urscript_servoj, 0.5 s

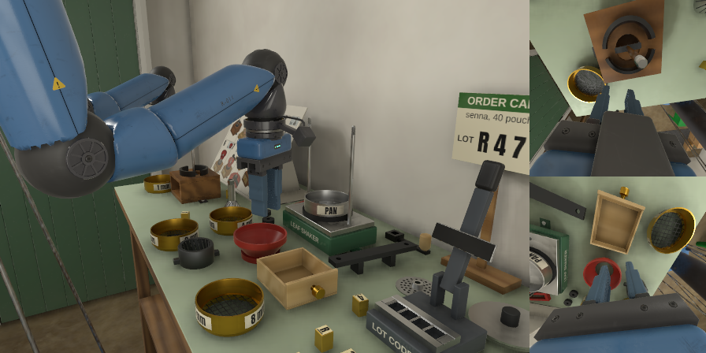R joints -20 5 105 0 -110 -96, 438 -87 135, 0 0 -100, -90 -44 0, 30. L joints 38 9 98 0 -107 -60, 402 466 122, -1 0 -100, -38 -93 0, 30. Torso joints 796. Base. Camera 147 -641 361, 45 85 -27, 88 -47 -2
servoj([-0.3475, 0.0885, 1.8411, -0.0014, -1.9263, -1.6832]) # right
rq_move(175) # right
servoj([0.6626, 0.1596, 1.7076, -0.0015, -1.8723, -1.0520]) # left
rq_move(174) # left
set_torso([0.796])
set_base([0.000, 0.000, 0.0000])

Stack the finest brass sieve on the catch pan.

servoj([-0.3449, 0.0883, 1.8405, -0.0003, -1.9256, -1.6853]) # right
servoj([0.7717, 0.1577, 1.5584, 0.0055, -1.7171, -1.0237]) # left
set_base([0.000, 0.000, -0.0003])
